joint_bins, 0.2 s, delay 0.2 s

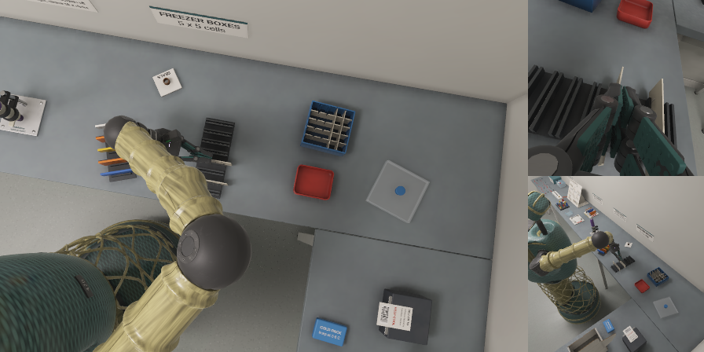R joints 115 -9 58 110 83 97 158, 599 130 869, 54 -55 -63, -71 -70 0, 1. Torso joints 573. Camera 625 -121 1907, 8 10 -99, 82 -57 1

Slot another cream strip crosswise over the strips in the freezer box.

137 133 135 131 133 130 120 0 128
